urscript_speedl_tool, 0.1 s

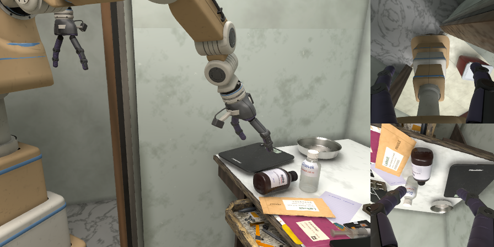R 189 285 737, 45 87 22, -48 2 88, 87, tips 0 -53 146, 0 51 147. L -399 110 1014, 0 100 0, 87 0 -48, 126, tips 0 75 146, 0 -74 147. Camera 430, 0 30 95, 100 0 0

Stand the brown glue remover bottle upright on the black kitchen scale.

speedl(in_tool([0.018, -0.080, 0.153, 0.10, -0.22, 0.25]), a=5) # right
rq_move(97) # right
set_thumb([0.000, -0.056, 0.002]) # right
set_index([0.000, 0.085, 0.001]) # right
speedl(in_tool([0.004, 0.000, 0.000, 0.00, 0.00, 0.00]), a=5) # left
rq_move(0) # left
set_thumb([0.000, 0.000, 0.000]) # left
set_index([0.000, 0.000, 0.000]) # left
